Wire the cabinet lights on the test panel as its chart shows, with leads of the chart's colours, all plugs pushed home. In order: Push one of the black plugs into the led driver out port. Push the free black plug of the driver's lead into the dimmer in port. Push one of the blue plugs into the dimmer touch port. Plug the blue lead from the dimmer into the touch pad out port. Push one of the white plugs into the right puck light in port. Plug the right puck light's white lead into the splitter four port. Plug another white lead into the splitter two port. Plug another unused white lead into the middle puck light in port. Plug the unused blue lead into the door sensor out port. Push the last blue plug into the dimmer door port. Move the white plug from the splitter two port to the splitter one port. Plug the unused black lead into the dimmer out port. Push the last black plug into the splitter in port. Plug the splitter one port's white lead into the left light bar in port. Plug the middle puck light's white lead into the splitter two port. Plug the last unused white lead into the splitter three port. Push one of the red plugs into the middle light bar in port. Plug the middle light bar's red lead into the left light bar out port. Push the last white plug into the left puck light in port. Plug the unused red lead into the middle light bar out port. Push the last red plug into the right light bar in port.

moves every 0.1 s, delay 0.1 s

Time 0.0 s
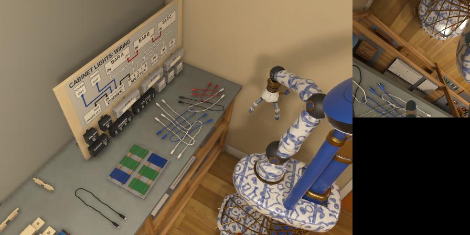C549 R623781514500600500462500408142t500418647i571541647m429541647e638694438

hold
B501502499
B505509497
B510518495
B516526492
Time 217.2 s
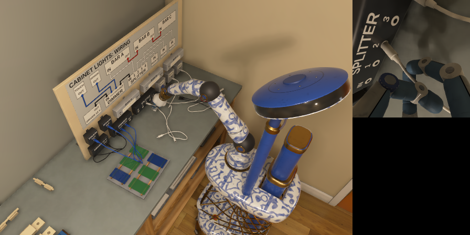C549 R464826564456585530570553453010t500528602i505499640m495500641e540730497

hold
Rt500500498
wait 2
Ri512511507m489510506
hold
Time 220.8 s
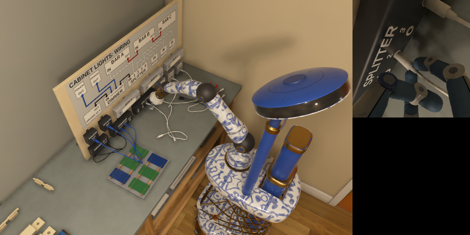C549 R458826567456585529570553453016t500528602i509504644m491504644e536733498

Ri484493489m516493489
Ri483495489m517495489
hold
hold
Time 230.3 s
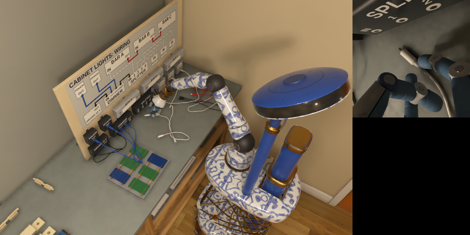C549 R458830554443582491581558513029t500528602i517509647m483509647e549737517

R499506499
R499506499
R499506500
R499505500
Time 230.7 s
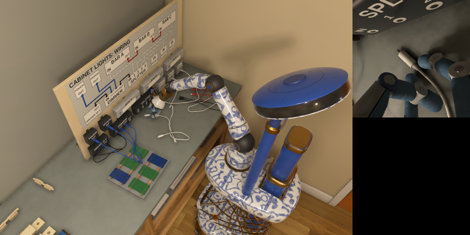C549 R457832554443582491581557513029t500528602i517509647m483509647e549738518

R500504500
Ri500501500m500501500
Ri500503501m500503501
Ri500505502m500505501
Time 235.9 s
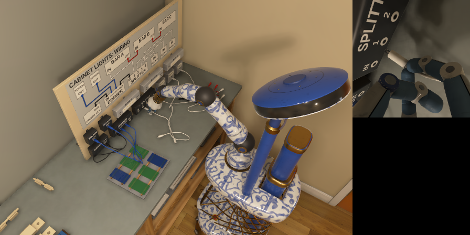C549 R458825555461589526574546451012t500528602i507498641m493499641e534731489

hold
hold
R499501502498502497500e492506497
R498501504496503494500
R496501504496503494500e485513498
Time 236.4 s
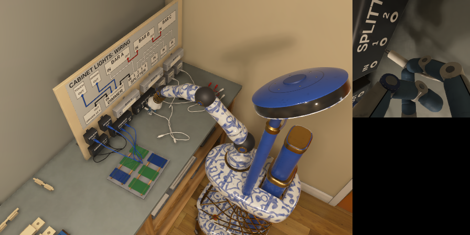C549 R458826555464590525574543449013t500529602i507498641m493499641e532734489

R497501505498502496500e489511499
R496500503499501498500
R496500504
R495500504
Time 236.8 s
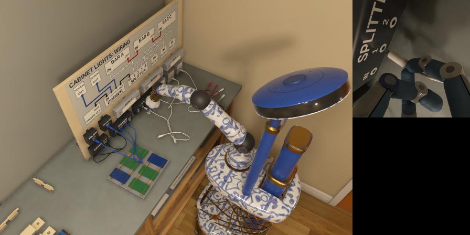C549 R456826557470593522575538445013t500529602i507498641m493499641e528737489

R494499504
R496499503
hold
hold
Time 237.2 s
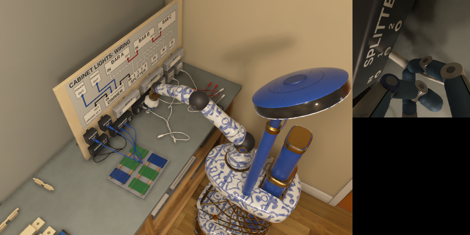C549 R455826558470593522575537445012t500528602i507500641m493501642e527738490

R498500501
hold
R496499503
R493498504
R491498505
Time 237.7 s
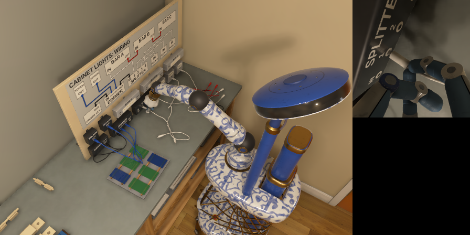C549 R454826558470593522575537445013t500529602i507501642m493502642e527739490

R490498506
R490499507
R489499507t500500498
R492499505
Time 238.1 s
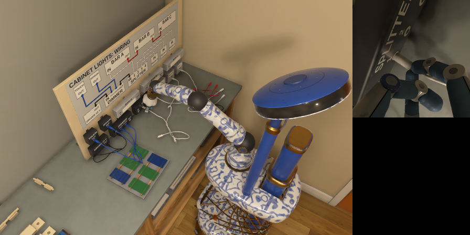C549 R452825560471593522575537445016t500528602i507507643m493507643e525742492

hold
R494500504
hold
Rt500500501i497498496m501499497
Ri508504499m492504499
Rt500500502
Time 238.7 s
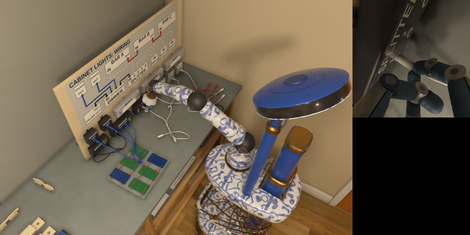C549 R451825560470593522575537445019t500528601i508509643m492510643e525742492

Ri509503499m491502499
Ri509503500m493502500
Rt500500498i502499502m499499502
Ri496496502m504496502
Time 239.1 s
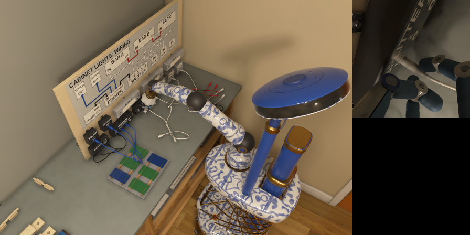C549 R450825561470593523575538445031t500528603i518512642m483512641e525742492

Rt500499498i493495502m506495502
Ri495496502m504496502
Ri499498503m500498503
Rt500500501i500499503
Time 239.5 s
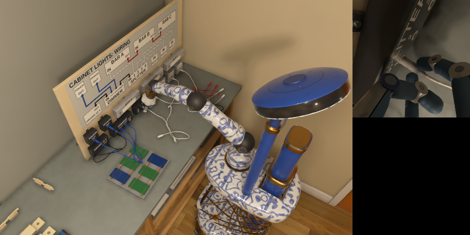C549 R450825561470593523575538445023t500528600i513508645m487508645e525742492

Ri499499503
Rt500501502i500500501
R502498499
R510489495i499500498
R521478490
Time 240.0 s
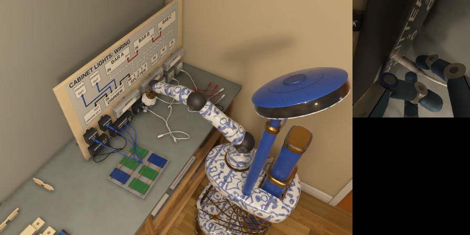C549 R452823560470593523575538445024t500529602i514508647m486508647e526740491

R534468489i500500499
R544464492500499501500
R554465501500496502500
R560469510500492503500
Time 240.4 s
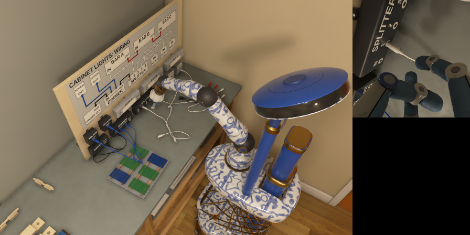C549 R469809557467592523575540448024t500529602i513507646m486508647e542725486

R562478520501489504500
R562487527502487506500
R560497533503486507500
R557505537504486508500
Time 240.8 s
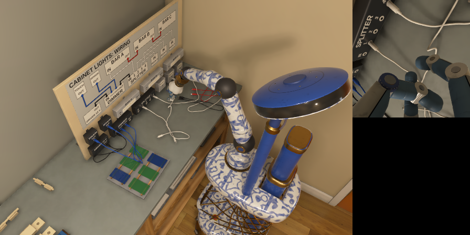C549 R492803565457588519579547460024t500529602i513508646m486508647e557717489

R552515539504487507500
R546523537503489506500
R536529532502493504500
R526533524502496502500
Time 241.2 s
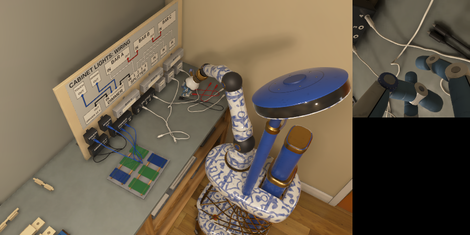C549 R514812582445582514579557477024t500529602i513508646m486508647e566720504

R516533515
R508528507
R503517502
hold
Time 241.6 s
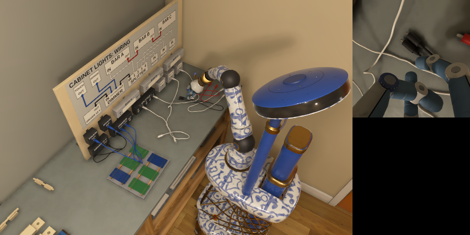C549 R519824586445582514579557479024t500529602i513508646m486508647e565725512

hold
hold
R492506503500499501500
R485512505500497501500
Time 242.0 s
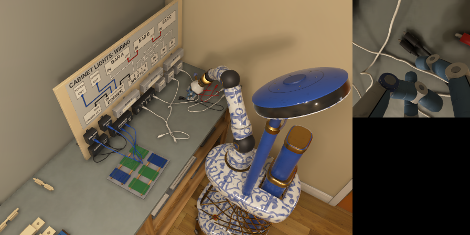C549 R519824586445582515579557479024t500529602i513508646m486508647e565724512

R484515505
R488514504
R492512502
R494511502
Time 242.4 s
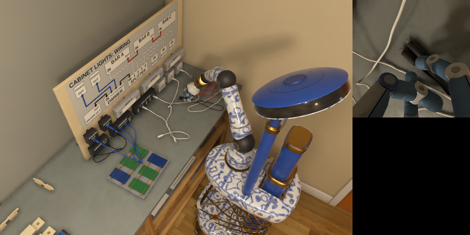C549 R513830588444582513580558481024t500529602i513508646m486508647e562729516

R497510501
R499509500i502503502
R500505500i502502502
Ri502503502m500502501
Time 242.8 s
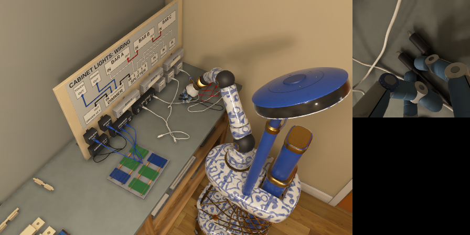C549 R512833588444582513579558481022t500529602i513506646m487506646e561731518

Ri503505503m500505502
Ri504507503m500507502
Rt500500499i492499499m510500499
R499503500i483493490m518494490
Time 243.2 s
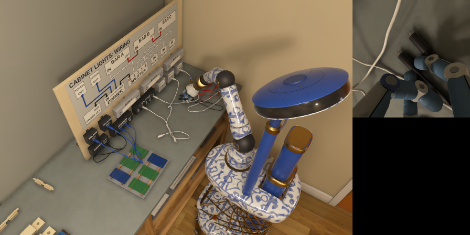C549 R512833588444582514579558481022t500529602i512506646m488506646e561731518

Rm516493490
Ri487496492m511497493
Ri489500494m509500495
Rt500500501i490501496
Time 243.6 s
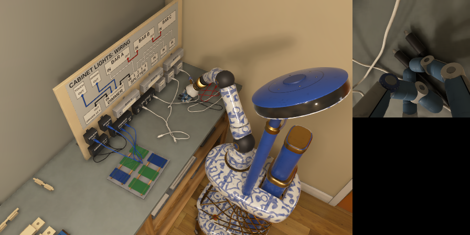C549 R511834588444582513580558481014t500529601i508501643m492502643e561731519

Rm508501496
hold
hold
hold
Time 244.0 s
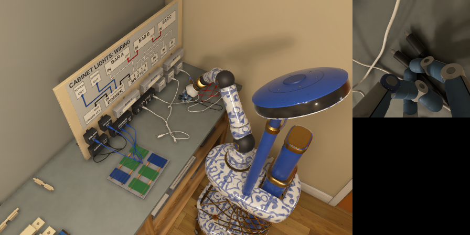C549 R511834588444582513580558481013t500529602i507502643m493502643e561731519

hold
Rt500499499i484493489m516493489
hold
hold
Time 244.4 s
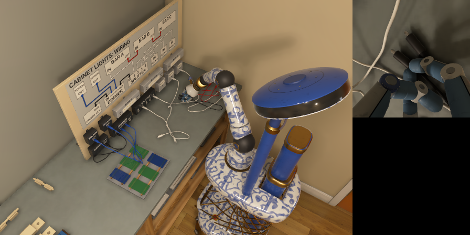C549 R511834588444582513580558481013t500528602i507501643m493501643e561731519

Ri484497490m516497490
Rt500501501i484499490m516499490
hold
hold
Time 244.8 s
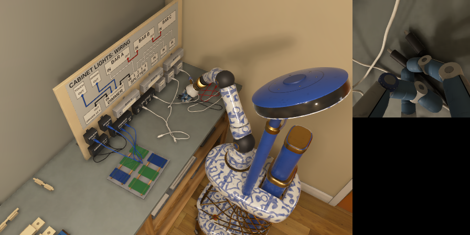C549 R511834588444582513580558481013t500528602i507498642m493498642e561731519

hold
hold
R501485497
R501469493
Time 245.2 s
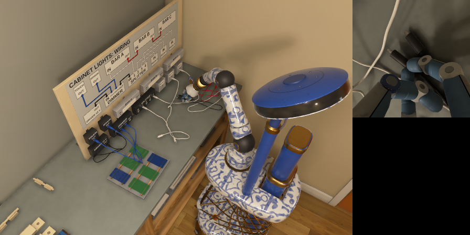C549 R511832588444582513580558481013t500529602i507498642m493498642e561730517

R498456485
R492453477499501499500
R483460467498504497500
R475469459498508496500
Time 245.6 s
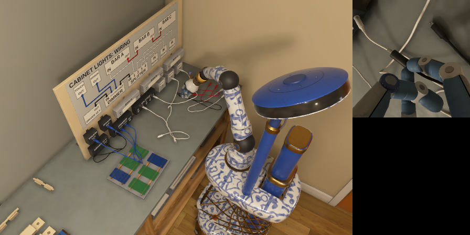C549 R508814579445583514580556479013t500529602i507498642m493498642e563720503

R472482458498511496500
R474491463498511496500
R484497479498507497500
hold
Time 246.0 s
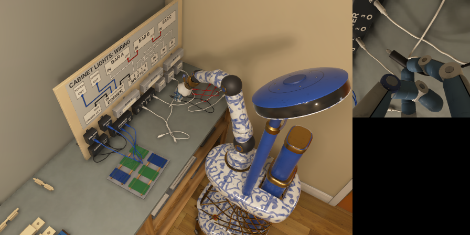C549 R498809565452586519579552466013t500529602i507498642m493499642e563715490

R500500500
hold
hold
hold
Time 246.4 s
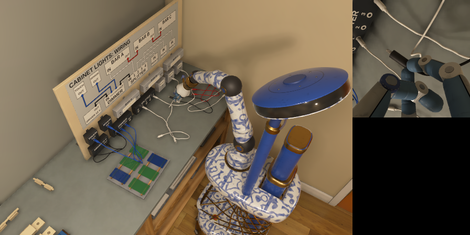C549 R498809565452586519579551466013t500529602i507498642m493499642e563716490

hold
B500503500
B500511500
B500523500
B500534500
B500542500
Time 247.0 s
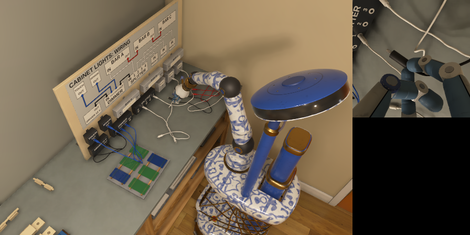C549 R494809559452586519579552466013t500529602i507498642m493499642e558716483

B501546500
B501547500
B500545500
B500538499
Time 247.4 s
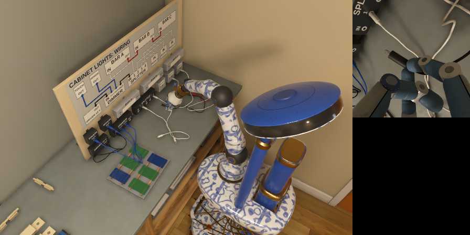C549 R484809545452586519579551466013t500529602i507498642m493499642e549716471

B500529499
B501517500
hold
hold
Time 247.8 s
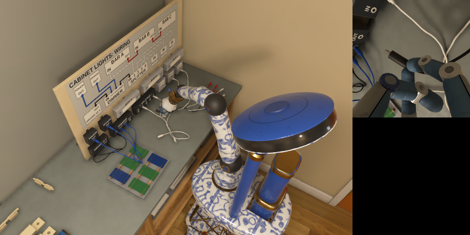C549 R477809535452586519579551466013t500529602i507498642m493499642e542716461

hold
hold
hold
hold
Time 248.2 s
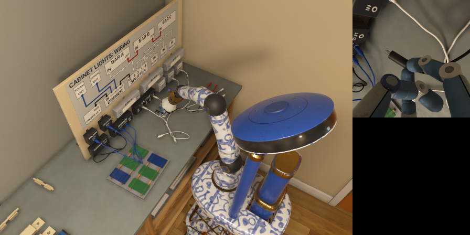C549 R477809535452586519579551466013t500529602i507498642m493499642e542716461

R489504485500505498500
R477509470499510497500
R466515464499511496500
R460518471499510497500
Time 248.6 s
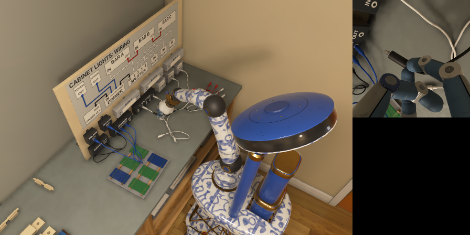C549 R472811529455587522577550460013t500529602i507498642m493499642e540715458

R453520482500507498500
R451521493500504499500
R456519504
R463516511500501500500
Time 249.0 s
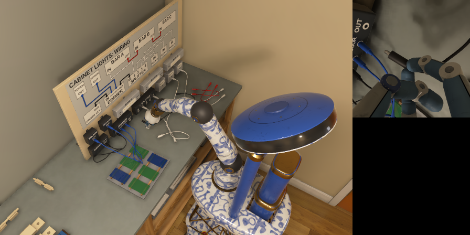C549 R454819521461589526574547452013t500529602i507498642m493499642e525721454

R470512513
R477509512
R487505508
hold
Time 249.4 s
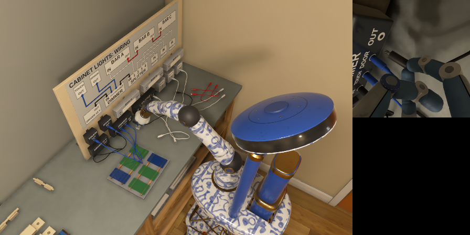C549 R440825526462589526574546451013t500529602i507498642m493499642e513730458

hold
hold
hold
hold
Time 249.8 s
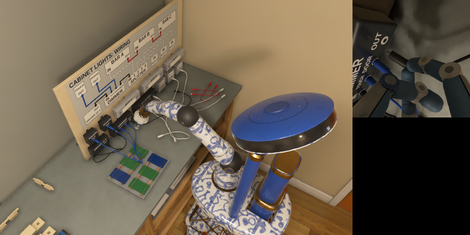C549 R439825527461589526574546451013t500529602i507498642m493499642e513731458

hold
hold
hold
hold
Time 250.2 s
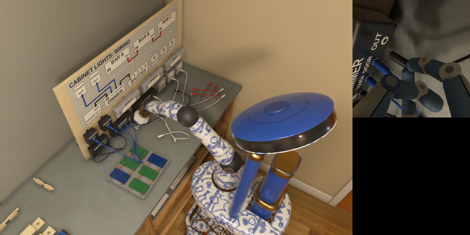C549 R439825527461589526574547451013t500529602i507498642m493499642e513731458

hold
hold
hold
hold
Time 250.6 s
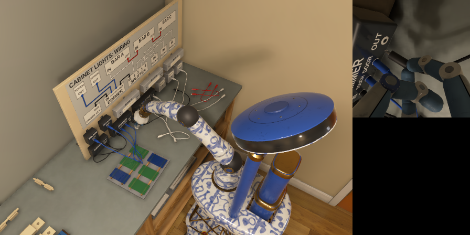C549 R439825527461588526574547451013t500529602i507498642m493499642e513731458

hold
R499500503497502496500
R497501506495504493500
R496502507495504493500
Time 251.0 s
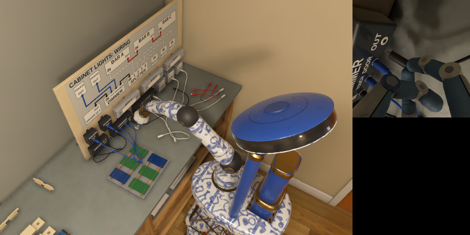C549 R439825528465590524574543448013t500529602i507498642m493499642e510734459

R497501505497503495500
R497500504
R496500503
R495500504500500500500
